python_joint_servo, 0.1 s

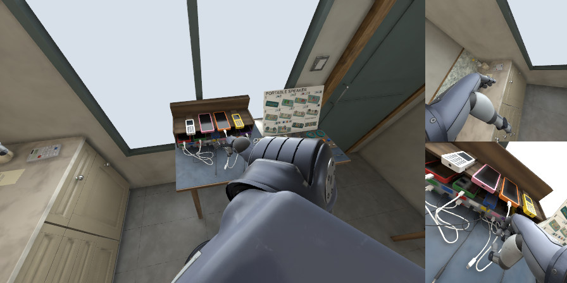R joints -31 21 28 117 9 -62 44, 325 -498 101, 9 2 -100, 64 -77 4, 8, tips 17 30 107, 18 63 108, 7 43 74, -10 40 66, -22 39 59. L joints 84 15 -50 88 45 -108 51, 608 61 520, 0 0 -100, -100 0 0, 96, tips 15 12 123, 21 -106 124, 4 -106 125, -13 -107 122, -28 -104 102. Torso joints 910. Base. Head -53 50. Camera 97 -61 757, 39 -51 -76, -79 -61 0
right.servo_j([-0.537, 0.371, 0.482, 2.041, 0.152, -1.078, 0.768])
right.gripper.move(0.008)
right.move_thumb(0.017, 0.030, 0.107)
right.move_index(0.018, 0.063, 0.108)
right.move_middle(0.007, 0.043, 0.074)
right.move_ring(-0.010, 0.040, 0.066)
right.move_little(-0.022, 0.039, 0.059)
left.servo_j([1.465, 0.267, -0.880, 1.541, 0.794, -1.883, 0.883])
left.gripper.move(0.096)
left.move_thumb(0.015, 0.012, 0.123)
left.move_index(0.021, -0.106, 0.124)
left.move_middle(0.004, -0.106, 0.125)
left.move_ring(-0.013, -0.107, 0.122)
left.move_little(-0.028, -0.104, 0.102)
torso.move(0.910)
base.move(0.000, 0.000, 0.000)
head.move(-0.917, 0.868)

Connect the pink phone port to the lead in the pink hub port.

right.servo_j([-0.686, 0.531, 0.448, 1.961, 0.420, -0.800, 0.563])
left.servo_j([1.466, 0.266, -0.880, 1.538, 0.793, -1.883, 0.882])
